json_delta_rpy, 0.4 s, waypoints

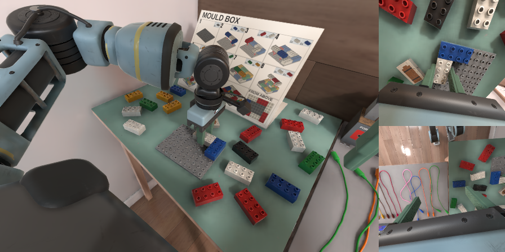R 417 -115 209, 0 0 -100, 0 100 0, 110. L 498 191 23, 0 0 -100, -100 5 0, 31. Base. Head 35 44. Camera 209 47 373, 59 41 -69, 57 -82 0

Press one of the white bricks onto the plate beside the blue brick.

{"right": {"position": {"x": -0.2, "y": 0.2, "z": 0.4}}, "left": {"position": {"x": -0.3, "y": 0.0, "z": -1.0}, "rotation": {"roll": 0.0, "pitch": -0.1, "yaw": 0.0}, "grip": 0.41}, "base": {"forward": -0.2, "left": 0.2, "turn_left": 0.0}}
